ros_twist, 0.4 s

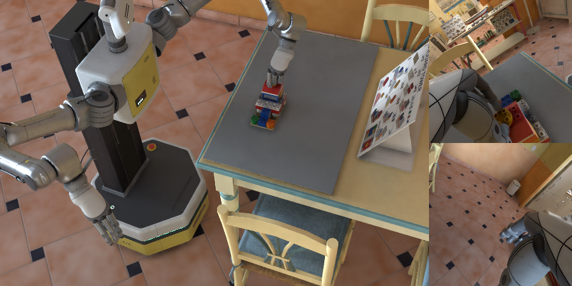R 371 -621 284, 0 0 -100, 90 -43 0, 104, tips 9 -10 133, 25 112 135, 7 113 135, -11 113 131. L 567 211 136, -9 -3 -100, -1 100 -3, 12, tips 16 -31 122, 18 -71 123, 7 -47 73, -11 -44 64. Base. Camera 1070 -1174 1608, -31 55 -78, 91 41 -7

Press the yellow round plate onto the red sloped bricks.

right_twist: {linear: {x: 0.000, y: 0.000, z: 0.000}, angular: {x: 0.00, y: 0.00, z: 0.00}}
right_gripper: {position: 0.104}
right_thumb: {thumb_x: 0.000, thumb_y: 0.000, thumb_z: 0.000}
right_index: {index_x: 0.000, index_y: 0.000, index_z: 0.000}
right_middle: {middle_x: 0.000, middle_y: 0.000, middle_z: 0.000}
right_ring: {ring_x: 0.000, ring_y: 0.000, ring_z: 0.000}
left_twist: {linear: {x: 0.001, y: 0.001, z: -0.020}, angular: {x: 0.00, y: 0.00, z: 0.00}}
left_gripper: {position: 0.000}
left_thumb: {thumb_x: 0.000, thumb_y: -0.002, thumb_z: -0.001}
left_index: {index_x: 0.000, index_y: 0.000, index_z: 0.000}
left_middle: {middle_x: 0.000, middle_y: 0.000, middle_z: -0.003}
left_ring: {ring_x: 0.000, ring_y: 0.000, ring_z: 0.000}
cmd_vel: {linear: {x: 0.000, y: 0.000}, angular: {z: 0.000}}
